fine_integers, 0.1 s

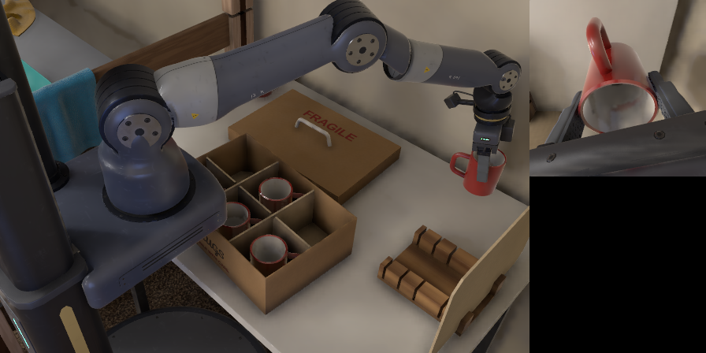R 671 -346 123, 6 -16 -98, 94 34 0, 70. Base. Camera -294 -653 914, 52 52 -68, 71 -70 0
67142,-34580,12341,17240,24459,-1466,6965,0,0,0

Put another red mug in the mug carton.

65975,-34066,18147,18320,23723,-1565,5973,6,-1,1
